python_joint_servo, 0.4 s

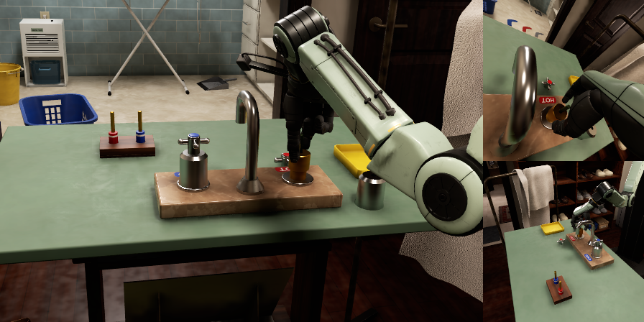R joints -4 21 98 -34 -97 49, 663 -95 902, 0 0 -100, 55 -84 0, 30, tips 19 22 149, 20 91 150, 8 52 90, -13 48 80. Torso joints 645. Base. Camera -83 557 1278, 76 -53 -39, -55 -83 4
arm.servo_j([-0.066, 0.374, 1.704, -0.587, -1.696, 0.863])
arm.gripper.move(0.030)
arm.move_thumb(0.019, 0.022, 0.149)
arm.move_index(0.020, 0.091, 0.150)
arm.move_middle(0.008, 0.052, 0.090)
arm.move_ring(-0.013, 0.048, 0.080)
torso.move(0.645)
base.move(0.000, 0.000, 0.000)

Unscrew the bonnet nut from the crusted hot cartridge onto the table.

arm.servo_j([-0.066, 0.360, 1.684, -0.585, -1.665, 0.882])
arm.gripper.move(0.022)
arm.move_thumb(0.019, 0.028, 0.149)
arm.move_index(0.019, 0.085, 0.150)
arm.move_middle(0.008, 0.053, 0.090)
